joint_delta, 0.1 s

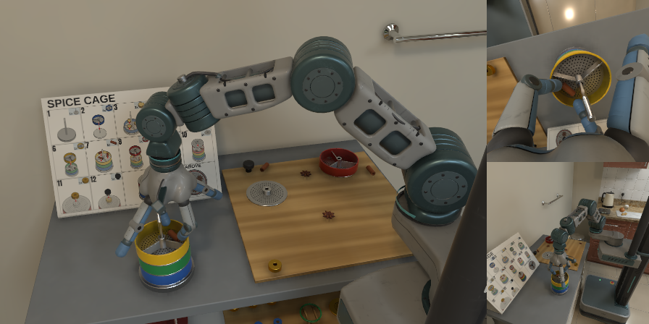R joints -2 -69 44 72 1 63 37, 392 461 114, 1 1 -100, 84 54 2, 37, tips 0 -28 157, 122 0 140, 0 28 157, -123 0 139. Torso joints 573. Base. Camera -318 449 744, 81 -16 -56, -20 -98 -1

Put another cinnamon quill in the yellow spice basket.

R501501492500500508486501t500500500i501500499m500500500r499500499
